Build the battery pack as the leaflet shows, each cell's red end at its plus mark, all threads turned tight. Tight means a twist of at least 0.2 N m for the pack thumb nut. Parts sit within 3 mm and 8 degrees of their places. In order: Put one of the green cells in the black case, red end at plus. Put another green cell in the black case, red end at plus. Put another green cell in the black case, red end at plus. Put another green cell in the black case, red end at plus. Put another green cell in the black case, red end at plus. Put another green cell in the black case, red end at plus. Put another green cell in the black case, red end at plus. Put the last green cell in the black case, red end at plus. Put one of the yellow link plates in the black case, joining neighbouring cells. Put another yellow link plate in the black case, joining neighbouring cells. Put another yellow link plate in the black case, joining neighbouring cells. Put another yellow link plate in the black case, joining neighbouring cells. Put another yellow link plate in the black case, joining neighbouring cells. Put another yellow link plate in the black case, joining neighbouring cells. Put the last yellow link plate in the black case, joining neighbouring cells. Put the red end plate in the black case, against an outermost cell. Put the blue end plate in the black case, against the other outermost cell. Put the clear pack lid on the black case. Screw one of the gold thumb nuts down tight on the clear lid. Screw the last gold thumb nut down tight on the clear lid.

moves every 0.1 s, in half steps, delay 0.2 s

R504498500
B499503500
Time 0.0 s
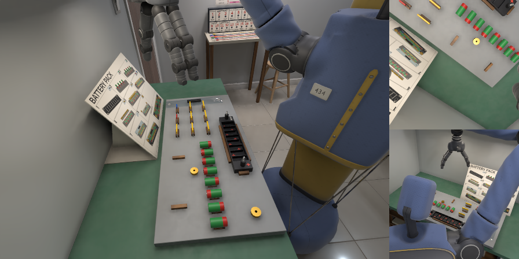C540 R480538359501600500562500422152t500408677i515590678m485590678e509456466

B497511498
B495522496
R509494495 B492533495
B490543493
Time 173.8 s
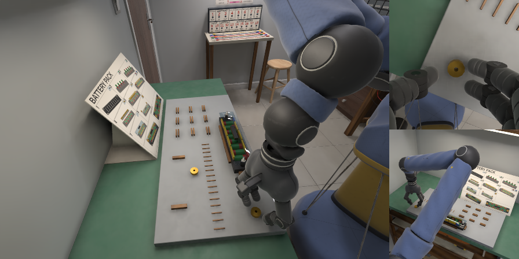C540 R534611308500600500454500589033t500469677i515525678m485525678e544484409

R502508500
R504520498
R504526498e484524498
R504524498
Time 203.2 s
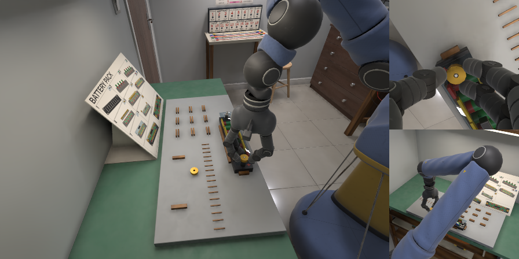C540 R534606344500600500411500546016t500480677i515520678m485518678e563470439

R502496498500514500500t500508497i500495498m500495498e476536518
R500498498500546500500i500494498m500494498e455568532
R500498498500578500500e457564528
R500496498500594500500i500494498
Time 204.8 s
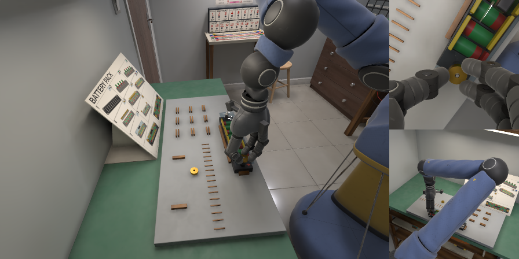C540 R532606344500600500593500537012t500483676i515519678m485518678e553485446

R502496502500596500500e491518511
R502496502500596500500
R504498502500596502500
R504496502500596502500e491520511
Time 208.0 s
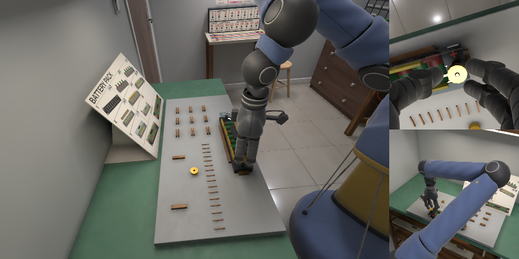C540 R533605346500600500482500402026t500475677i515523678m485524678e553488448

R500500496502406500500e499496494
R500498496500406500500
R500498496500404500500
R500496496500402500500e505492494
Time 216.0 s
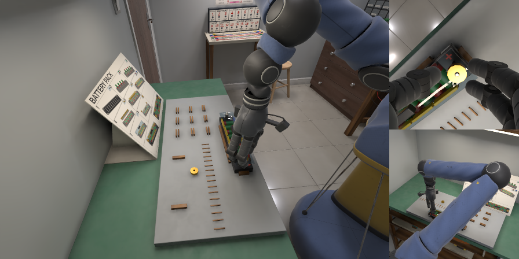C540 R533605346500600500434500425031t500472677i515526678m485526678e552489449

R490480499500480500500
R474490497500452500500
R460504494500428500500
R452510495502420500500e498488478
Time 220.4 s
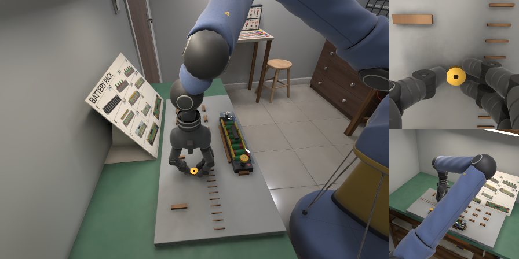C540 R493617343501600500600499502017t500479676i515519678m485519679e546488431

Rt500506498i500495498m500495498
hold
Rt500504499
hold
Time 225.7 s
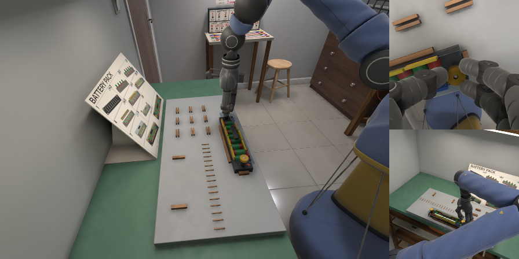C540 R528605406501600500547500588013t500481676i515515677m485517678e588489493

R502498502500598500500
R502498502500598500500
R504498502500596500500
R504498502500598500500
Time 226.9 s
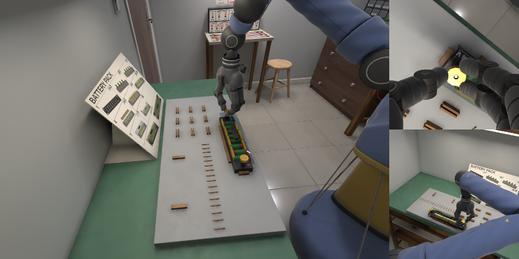C540 R529605407500600500554500416013t500481676i515516677m485518678e585498497

R506498499500588502500e502506504
R504498498498590502500
R504498498498592500500
R504498496498594500500
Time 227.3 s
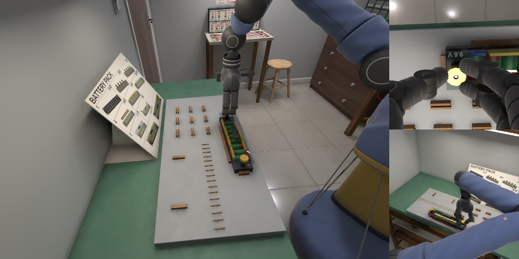C540 R529605407500600500481500402013t500481676i515516677m485518678e587495497

R502498496500594500500
R502498496500594500500
R502498496500594500500
R502498496500586502500e498506504
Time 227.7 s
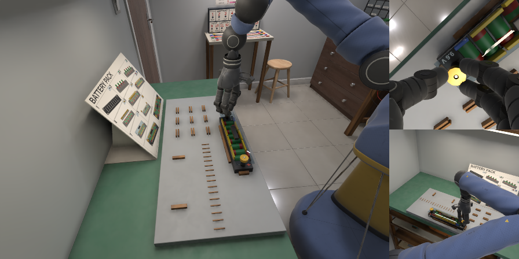C540 R529605407500600500428500431013t500481676i515516678m485518678e585497497

R502498496500562502500e507482495
R502498498500536500500t500503499i500498499m500497499e513468489
R502498498500520500500t500501500i500499500m500499500e513472489
R502498500500510500500t500499500i500501500m500501500e509484495
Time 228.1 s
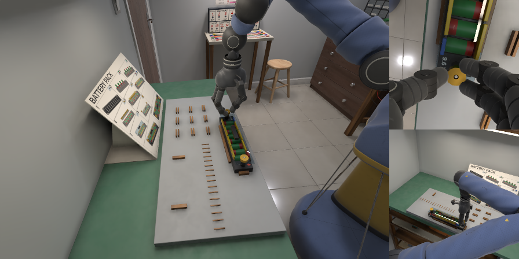C540 R529605406500600500401500484013t500481676i515516677m485518678e585496496

R502498500498504502500t500497500i500503500m500503500e506498503
Rt500496500i500504500m500504500e501504506
Rt500496500i500505500m500505500
R502496498i500504500
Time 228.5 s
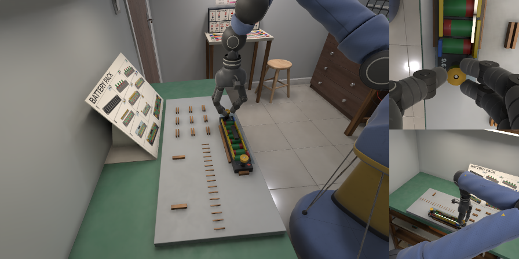C540 R529605406500600500400500494016t500480676i515517678m485519679e587490494

Ri500503500
Rt500499500i500502500
hold
R504496498i500501500m500500499
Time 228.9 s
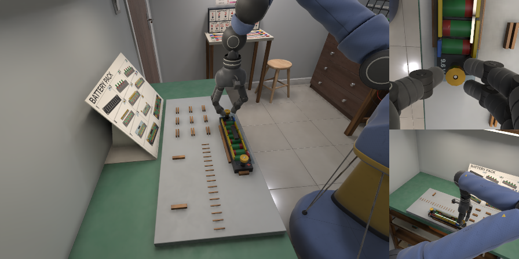C540 R529605406500600500400500494025t500475677i515522678m485524679e588491494

hold
hold
hold
R502496502502460500500
R503494506502420500500
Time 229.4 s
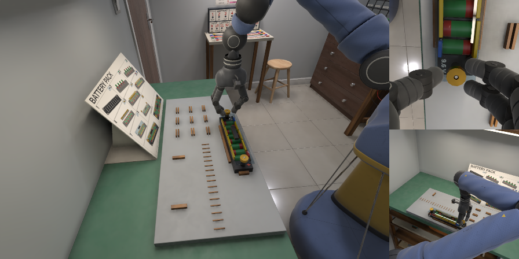C540 R530605406500600500400500494025t500475677i515523678m485524678e588491494

R503494506500406500500
R502496504500406500500
R500498502502404500500
R498496500502404500500
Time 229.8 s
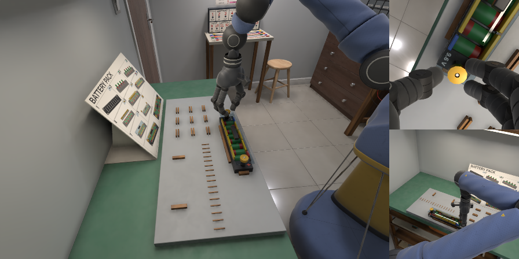C540 R530605407500600500424500435025t500475677i515523678m485524678e590488494

R498496500500404500500
R500496500500406500500
R500498500500406500500e505484488
R498498498502404500500
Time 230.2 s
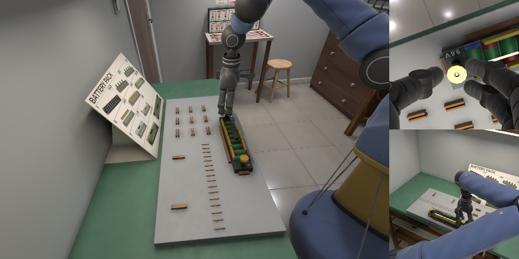C540 R529605407500600500486500401025t500475677i515523678m485524678e591485492

R500496498502404500500
R500496496500404500500
R500498498500406500500
R500498498500406500500
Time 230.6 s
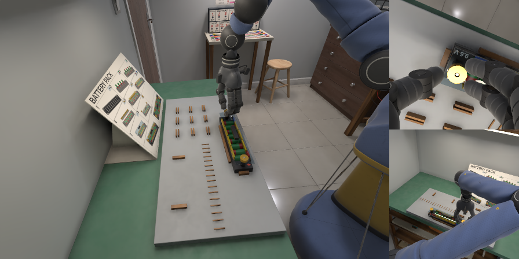C540 R528605407500600500555500416025t500475677i515523678m485524678e592481489

R500496496500404500500
R503496494500404500500
R503496494500406500500
R502496496500406500500
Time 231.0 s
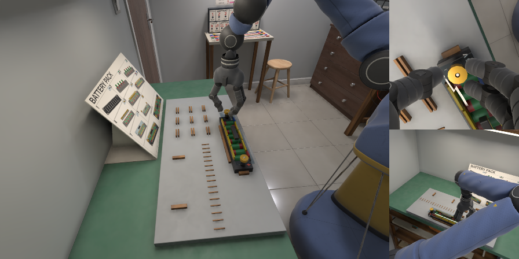C540 R528605406501600500593499464025t500475677i515523678m485524678e592478487

R502496496500404502500e506482484
R504498496500404502500
R506498497502406500500
R504498496500404500500
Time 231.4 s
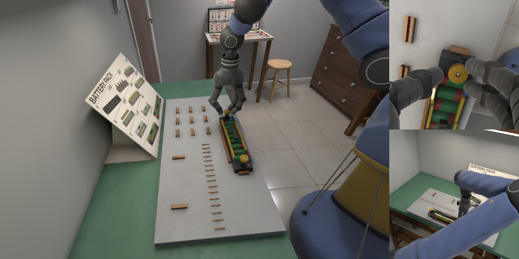C540 R528605406500600500594500534025t500475677i515523678m485524678e593474484

R504498498500404500500
R506496499500406500500
R508496499500406500500
R506496499500404500500
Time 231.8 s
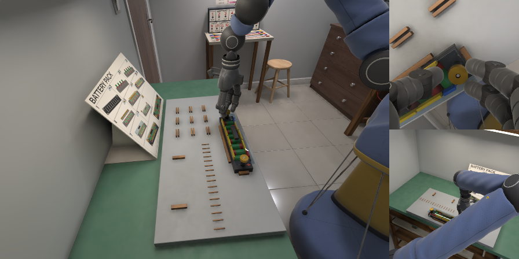C540 R528605405500600500548500587026t500475677i515523678m485524678e594470480

R506498501500404500500
R506498501500404500500e508484485
R506496501500406500500t500505500i500496500m500496500
R506496503500406500500
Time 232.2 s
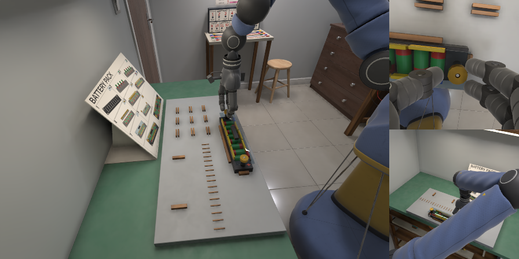C540 R529605405500600500479500598026t500475677i515523678m485524678e596467478

R504496502500406500500t500505500m500496500
R504498502500436500500t500505500i500501500m500496500
R504498500500476500500t500505500m500496500
Rt500505500m500496500
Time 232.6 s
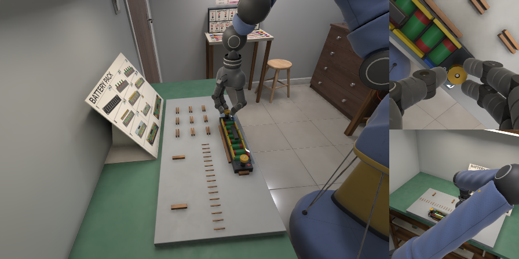C540 R530605406500600500422500563017t500480677i515520678m485520678e598463474

Rt500501499i500498500m500499500
Rt500505497i500494498m500496498
Rt500509496i500492498m500493497
Rt500510496i500492498
R502498500t500507497i500496499m500495498
Rt500506498m500496499
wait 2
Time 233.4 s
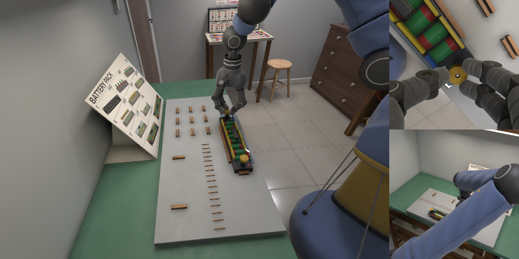C540 R530606406501600500419501559013t500483676i515519678m485518678e599462474

Rt500508497i500496499m500495498e493512509
R502498500500508500500t500509497i500495499m500494498e485528525
R500498498500534502500t500508497m500495498e480542536
R500498498500562502500i500496499
R500498498500578500500i500495498
R498498496500588500500t500509496m500494498
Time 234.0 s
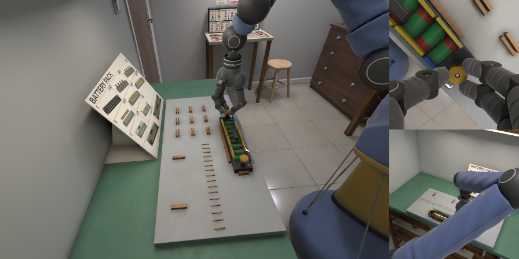C540 R530605406500600500426500568012t500483676i515519678m485517677e597467478

R498498496500594500500t500510496i500494498
R498498498500596500500
R498498500500596500500
R500498500500596502500
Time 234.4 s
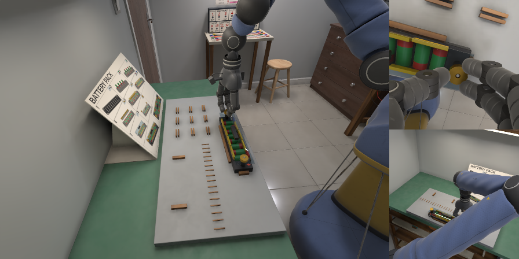C540 R529606405500600500481500598012t500483676i515519677m485518677e595471482

R500498500500598502500
R500498502500598500500
R500498502500596500500
R500498502500596500500e491516509
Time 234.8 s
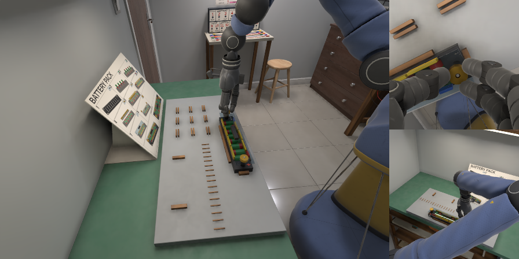C540 R528606405500600500551500586012t500484676i515519677m485518677e593475485

R502498502500598500500
R502498502500598500500
R502498502500596500500
R502496502500592500500e500506504
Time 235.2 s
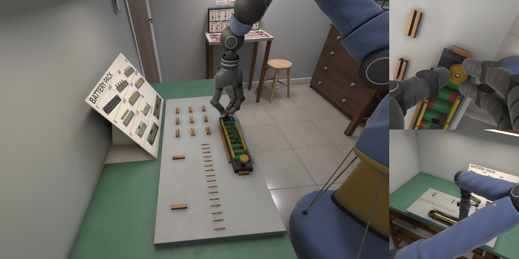C540 R528606406500600500598500521012t500484676i515519677m485518677e591480488

R504496502500590502500e504498500
R504496502500592502500
R504498502500594500500
R504498502500596500500
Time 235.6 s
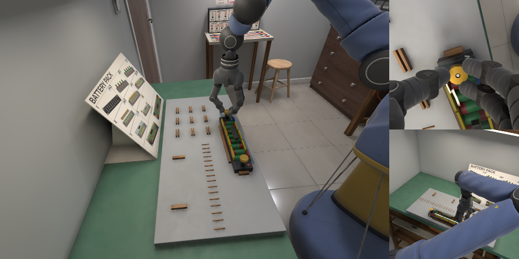C540 R528605407500600500589500454012t500484676i515519678m485518677e591481489

R504498500500598500500
R506498501498598500500
R506498501500598500500e495520514
R506498501500598500500
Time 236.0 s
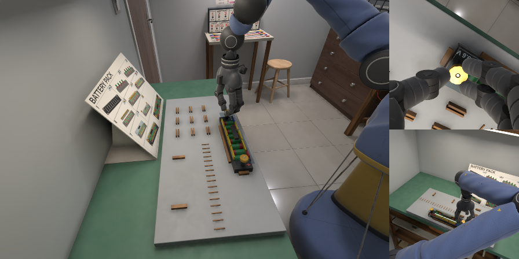C540 R528606407500600500544500410012t500484676i515519678m485518677e590484491

R506496499500596502500
R506498499500596502500
R506498499500596500500
R504498496500598500500e493516507
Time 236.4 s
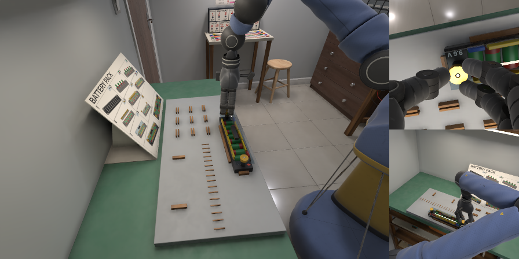C540 R529606407500600500465500406012t500484676i515519678m485518677e589489494

R504498496500596500500
R504496496500594500500
R504498496498586500500e497510508
R504498498500564502500e502494498
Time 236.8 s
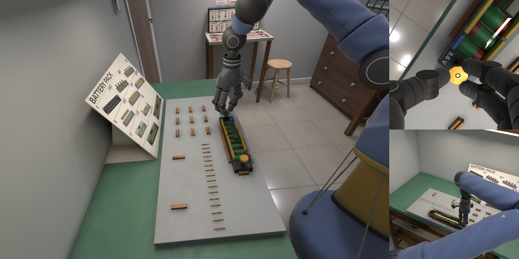C540 R529606407500600500416500446012t500484676i515519678m485518677e588491494

R502496498500540502500t500506498i500496499m500495499
R502496498500522500500t500501500i500499500m500499500
R502498500500510500500t500499500i500501500m500501500
R502498500500504500500t500498500i500502500m500502500
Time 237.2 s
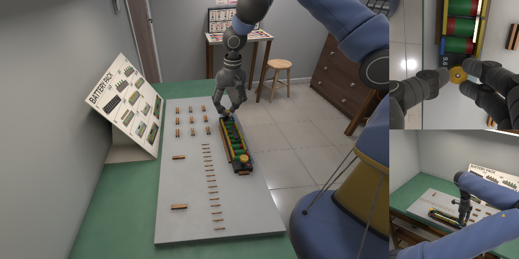C540 R530606407500600500400500492012t500484676i515519678m485518678e588490494

Rt500497500i500504500m500504500
Rt500496500i500504500m500504500
hold
Rm500501500
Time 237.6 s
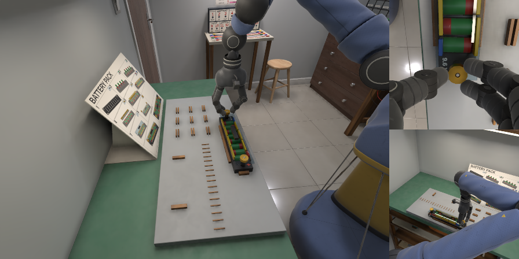C540 R530606407500600500400500497017t500481676i515522678m485520678e588491494

R504496498500488500500t500497500i500499500
R502496500500452500500i500499500m500501500e504492498
R502494502500420500500
R500494502500406500500t500499500
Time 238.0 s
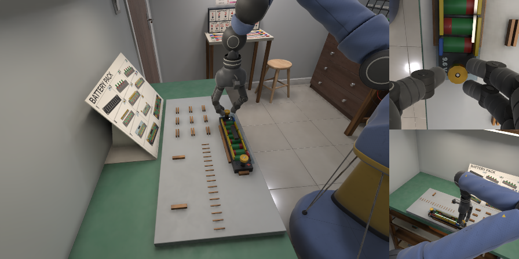C540 R530606407501600500401501488023t500477676i515524678m485522678e589489494

R500496502500404500500t500499500
R500498502500404500500
R500496500500404502500
R498496500502404502500
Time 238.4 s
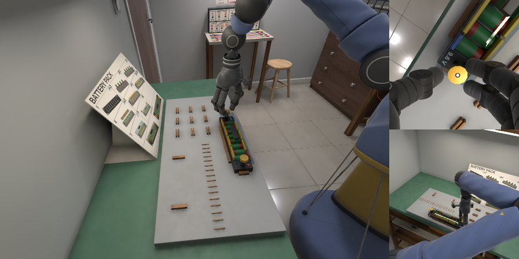C540 R529605407501600500425500434025t500476676i515523678m485523678e590487493

R498496500502404500500e503482486
R500498498500406500500
R500498498500404500500
R500496498500404500500
